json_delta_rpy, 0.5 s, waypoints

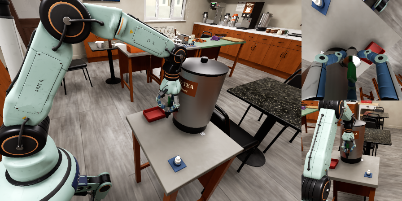R 501 25 965, 1 0 -100, -14 99 0, 36, tips 0 -25 146, 23 13 146, -23 13 147. Camera 211 -436 1365, 32 76 -57, 93 -37 3

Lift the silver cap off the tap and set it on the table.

{"arm": {"position": {"x": -0.1, "y": 0.1, "z": 3.0}, "rotation": {"roll": -0.5, "pitch": 0.6, "yaw": 54.4}, "grip": 0.15, "thumb": {"thumb_x": 0.0, "thumb_y": 10.6, "thumb_z": -4.6}, "index": {"index_x": -11.7, "index_y": -7.3, "index_z": -5.0}, "middle": {"middle_x": 15.0, "middle_y": -8.5, "middle_z": -6.7}}}
